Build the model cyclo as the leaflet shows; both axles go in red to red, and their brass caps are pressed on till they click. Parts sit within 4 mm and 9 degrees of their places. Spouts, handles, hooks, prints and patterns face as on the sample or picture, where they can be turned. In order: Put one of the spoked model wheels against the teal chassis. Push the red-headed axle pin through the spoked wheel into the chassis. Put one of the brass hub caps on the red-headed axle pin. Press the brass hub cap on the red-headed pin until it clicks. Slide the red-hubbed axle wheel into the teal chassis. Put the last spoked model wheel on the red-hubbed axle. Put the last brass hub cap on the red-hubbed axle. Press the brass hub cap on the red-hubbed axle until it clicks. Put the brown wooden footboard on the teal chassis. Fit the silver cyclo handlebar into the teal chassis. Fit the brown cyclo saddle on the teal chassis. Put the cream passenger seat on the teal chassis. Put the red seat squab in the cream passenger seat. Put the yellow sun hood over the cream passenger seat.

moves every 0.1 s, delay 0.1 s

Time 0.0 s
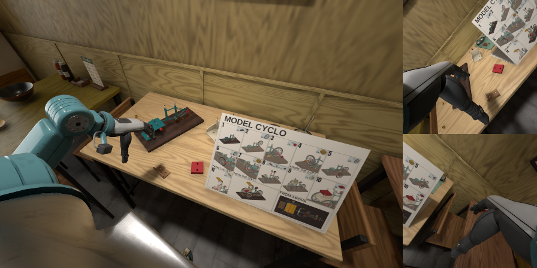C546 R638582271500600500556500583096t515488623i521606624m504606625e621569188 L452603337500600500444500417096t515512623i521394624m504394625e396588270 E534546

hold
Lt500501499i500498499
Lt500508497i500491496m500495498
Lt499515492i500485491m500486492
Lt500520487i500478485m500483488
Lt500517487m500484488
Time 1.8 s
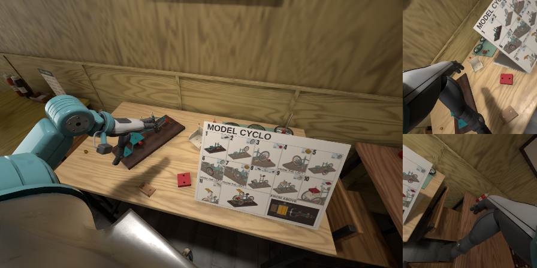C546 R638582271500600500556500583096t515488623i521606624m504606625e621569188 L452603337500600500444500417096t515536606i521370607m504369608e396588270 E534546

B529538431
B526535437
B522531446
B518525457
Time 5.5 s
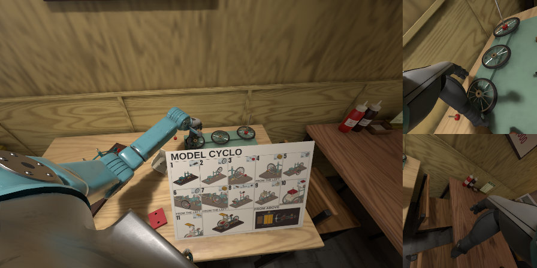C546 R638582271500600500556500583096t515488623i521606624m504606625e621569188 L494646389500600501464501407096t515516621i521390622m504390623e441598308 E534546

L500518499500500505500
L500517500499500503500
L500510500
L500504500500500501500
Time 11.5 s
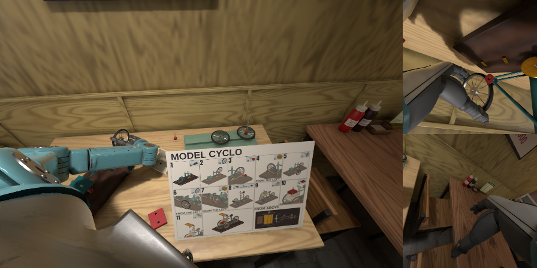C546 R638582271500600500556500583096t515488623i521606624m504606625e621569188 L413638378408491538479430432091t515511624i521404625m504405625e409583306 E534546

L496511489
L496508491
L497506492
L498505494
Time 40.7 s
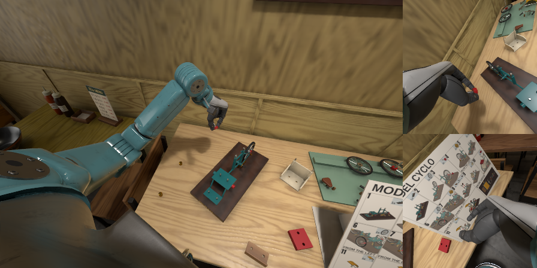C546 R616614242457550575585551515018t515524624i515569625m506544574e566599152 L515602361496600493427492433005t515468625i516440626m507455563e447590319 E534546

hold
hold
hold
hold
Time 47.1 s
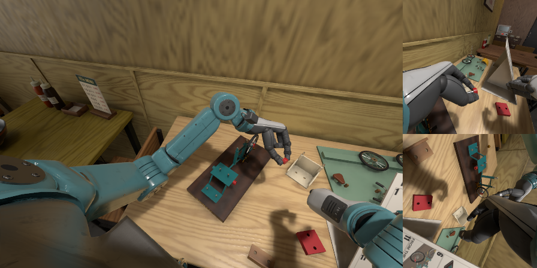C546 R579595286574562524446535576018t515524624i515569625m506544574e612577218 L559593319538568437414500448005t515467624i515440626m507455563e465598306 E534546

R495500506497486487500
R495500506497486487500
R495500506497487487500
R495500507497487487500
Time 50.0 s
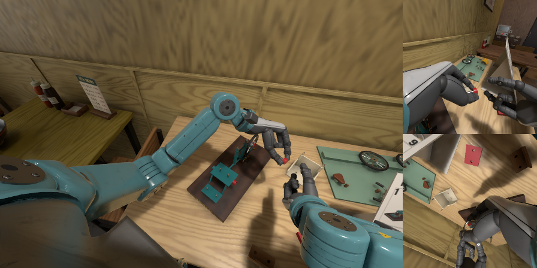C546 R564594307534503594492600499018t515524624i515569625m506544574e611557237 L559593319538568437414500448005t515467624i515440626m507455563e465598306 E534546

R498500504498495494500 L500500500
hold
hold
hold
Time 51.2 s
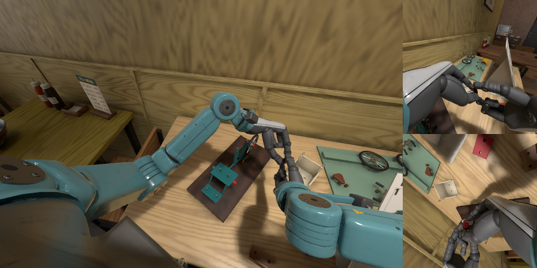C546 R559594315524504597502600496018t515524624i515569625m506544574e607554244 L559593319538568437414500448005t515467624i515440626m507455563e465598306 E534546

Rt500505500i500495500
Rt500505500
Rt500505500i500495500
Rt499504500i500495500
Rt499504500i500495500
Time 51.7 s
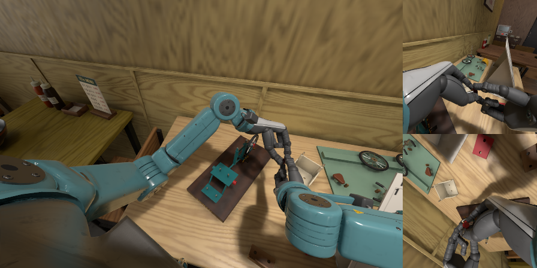C546 R560594315524504597502600496010t516529624i515565625m506543574e607554244 L559593319538568437414500448005t515467624i515440626m507455563e465598306 E534546

Rt500504500i501495500
Rt500499500i501495500
Rt501505498i501494498m500500499
Rt501512496i501489496m500500497
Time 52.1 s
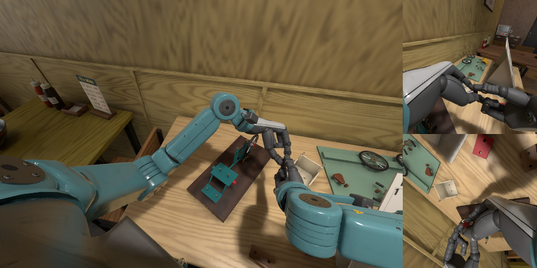C546 R560594315524504597502600496006t515531625i516561626m506543574e607554243 L559593319538568437414500448005t515467624i515440626m507455563e465598306 E534546

Rt502518494i502485494
Rm500500497
Ri503485494m500500497
Rm500500497
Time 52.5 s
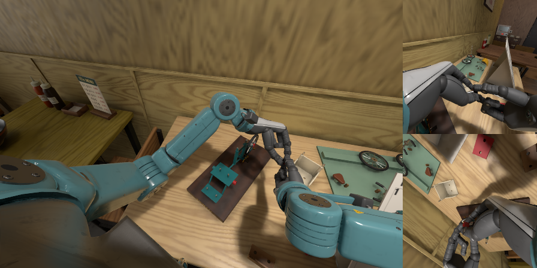C546 R560594315524504597502600496004t515533624i516559625m506544571e607554244 L559593319538568437414500448005t515467624i515440626m507455563e465598306 E534546

Rm500500497
Lt502493498i501507498
Rm500500497 Lt500498499i500502499
L499500500t500501500i500499500
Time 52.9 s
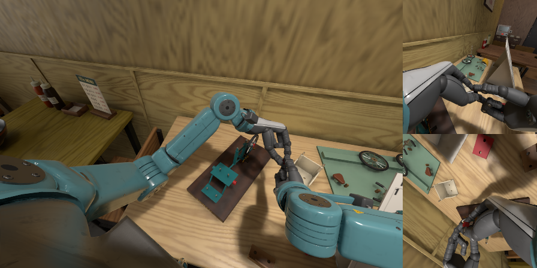C546 R559594315524504597502600496004t515533624i517559625m506544568e607554244 L559593319538568437414500448005t515468624i515440626m507455563e465598306 E534546

Lt500501500i500499500
Rm500500497 Lt500502500i500498500
Lt500502500i500498500
Lt500505500i499493500m500500502
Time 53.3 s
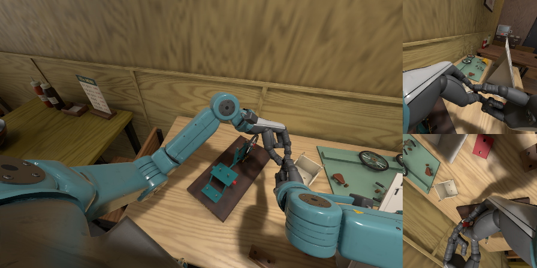C546 R559594315524504597502600496004t515533624i517559625m506544565e607554244 L559593319538568437414500448008t515469625i515438626m507455563e465598306 E534546

Rm500501499 Lt500505500i499493499m500499504
Li500496499m500501505
Lm500502507
Lt500501500i500499500m499501504
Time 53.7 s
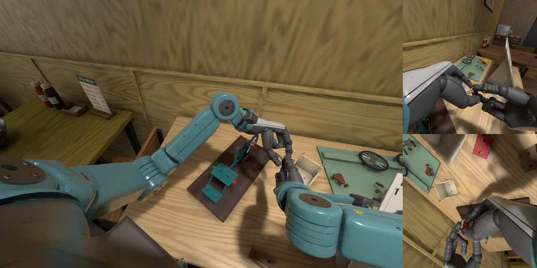C546 R560594315524504597502600496004t515533624i517559625m506545563e607554243 L559593319538568437414500448016t515474625i515432625m507454566e465598306 E534546

Lt500502500i500498500m499499503
Lm500500502
Lm500500502
L500499501m500500502
L497497505m500500502
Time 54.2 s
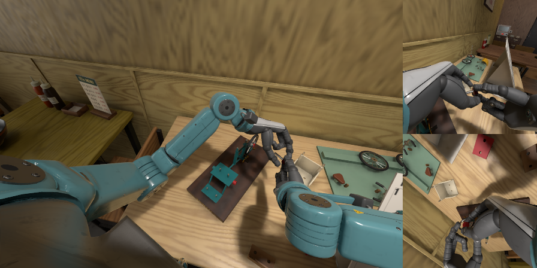C546 R560594315524504597502600496004t515533624i517559625m506545563e607554243 L559593319538568437414500448018t514476624i515430625m506456572e465598306 E534546

L493493510
L490489515
L488487518m500500501
Rt503516495 L490489516
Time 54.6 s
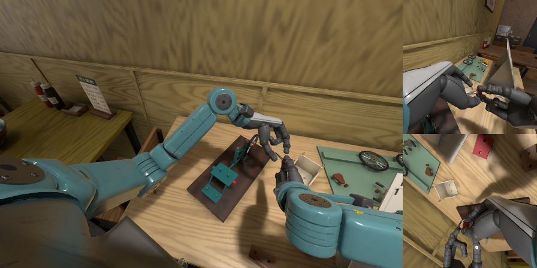C546 R560594315524504597502600496004t515533624i517559625m506545563e607554244 L556591323538568437414500448018t514476624i515429625m506456573e464597309 E534546

L493492511
L496496506
hold
hold
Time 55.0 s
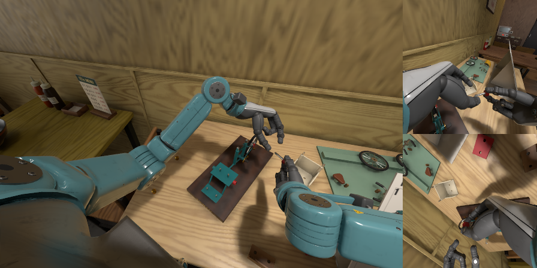C546 R560594315524504597502600496004t516533624i517559625m506545563e607554243 L553587328538568437414500448018t514476624i515429625m506456574e463594312 E534546

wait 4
L501500500
hold
hold
hold
R501506506500499500500 L494500504
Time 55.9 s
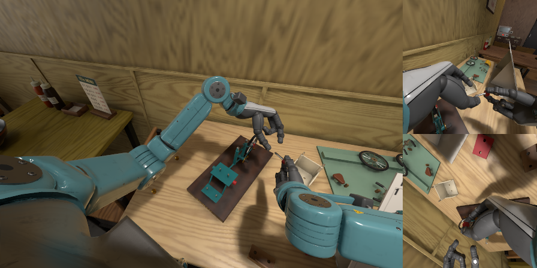C546 R560594315524504597502600496004t516533624i517559625m506545563e607554244 L553587328538568437414500448018t514476624i515429625m506456574e463594312 E534546

R502513513500497500500 L487500508
R503521522500494501500 L478500515
R504528529500492502500 L472500519
R505532533500492502500 L469500521
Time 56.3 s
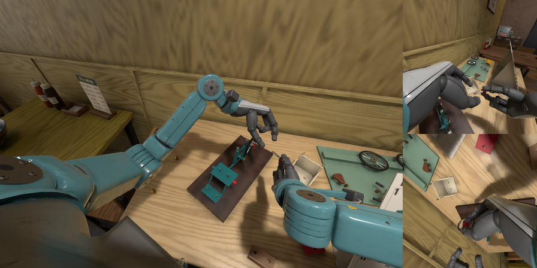C546 R560599321520504598502600496004t516533624i517559625m506545563e607556243 L548587331538568437414500448018t514476624i515429625m506456574e460594313 E534546

R505534535500491502500 L471500520
R505536536500490502500 L478500515
R505535536500491502500 L485501510
R505533534500491502500 L493500505
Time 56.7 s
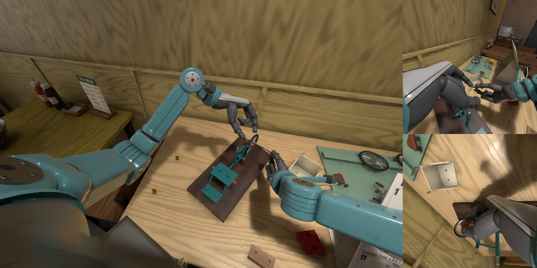C546 R562614336507504600499600496004t516533624i517559625m506545563e603561245 L536587339538568437415500448018t514476624i515429625m506456574e452593315 E534546

R504530531500492502500
R503523523500494501500 L500500500
R502515515499496501500
R501507507
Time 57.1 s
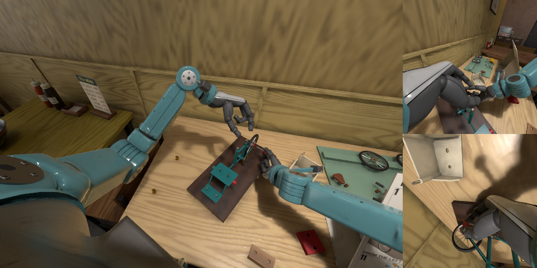C546 R563626348497503600498600496004t516533624i517559625m506545563e596566249 L534587340538568437414500448018t514476624i515429625m506456574e451592315 E534546

R500502502500499500500
R500500500
hold
hold
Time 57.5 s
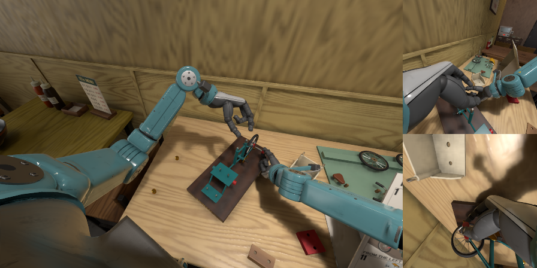C546 R563628350494504600497600496004t516533624i517559625m506545563e595566250 L534587340538568437414500448018t514476624i515429625m506456574e451592315 E534546

R499500501501498501500
R498500502501497502500
R498500503501498502500
R496500504
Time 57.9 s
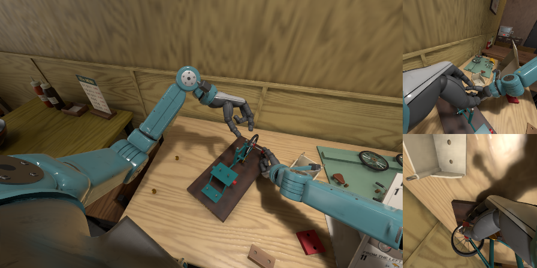C546 R563628351492503600496600497004t516533624i517559625m506545563e595566250 L534587340538568437414500448018t514476624i515429625m506456574e451592315 E534546

R495500504
R496500504
R497500503
R496500503
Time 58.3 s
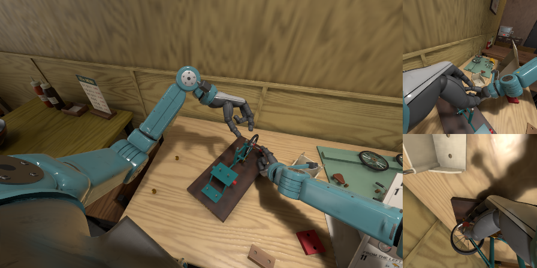C546 R561628352491502600495600497004t516533624i517559625m506545563e593567251 L534587340538568437414500448018t514476624i515429625m506456574e451592315 E534546

hold
hold
hold
hold
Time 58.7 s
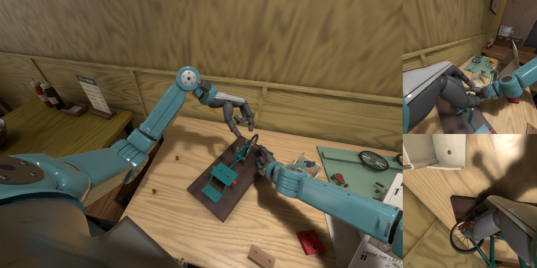C546 R560628353491502600495600497004t516533624i517559625m506545563e592567252 L534587340538568437414500448018t514476624i515429625m506456574e451592315 E534546

hold
R496500504501499500500
R492501507501499501500
R491501507
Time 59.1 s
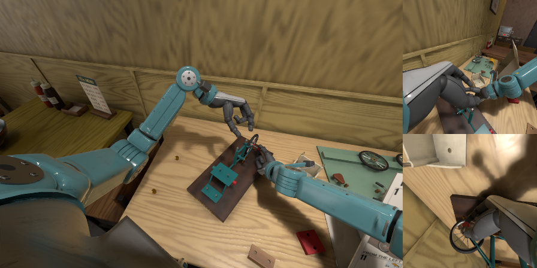C546 R559628354491502600495600498004t516533624i517559625m506545563e592567252 L534587340538568437414500448018t514476624i515429625m506456574e451592316 E534546

R493500505
R495500504
R495500504
hold
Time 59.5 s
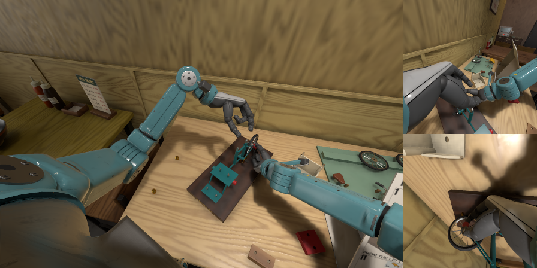C546 R556628356491501600494600498004t516533624i517559625m506545563e588567254 L534587340538568437414500448018t514476624i515429625m506456574e451592315 E534546

hold
hold
hold
hold
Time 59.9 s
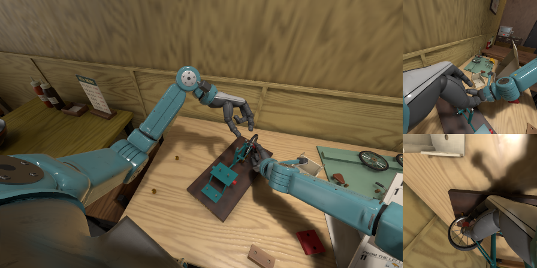C546 R556628357491501600494600498004t516533624i517559625m506545563e588567254 L534587340538568437414500448018t514476624i515429625m506456574e451592315 E534546

hold
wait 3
Rt501508498i500492498
R500499501t501500500i500499500
Rt500499500i500501500
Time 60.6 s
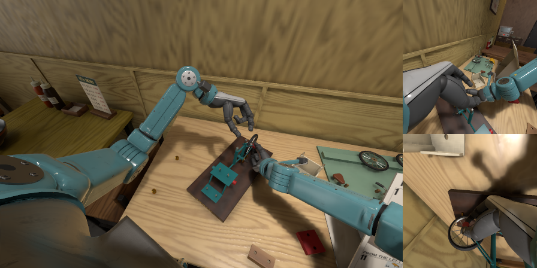C546 R556628357491501600494600498005t516532624i516560625m506545563e587567254 L534587340538568437414500448018t514476624i515429625m506456574e451592315 E534546

Rt500498500i501501500
Rt500498500i500502500
Rt500498500i500503500
Rt500497500i500504500
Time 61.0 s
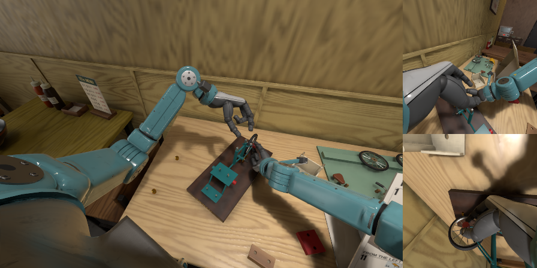C546 R556628357491501600494600498009t516530624i517562625m506545563e587567255 L534587340538568437414500448018t514476624i515429625m506456574e451592315 E534546

hold
Rm500499504
Rt499499500i499502500m500498507
Rt499499500m500498508
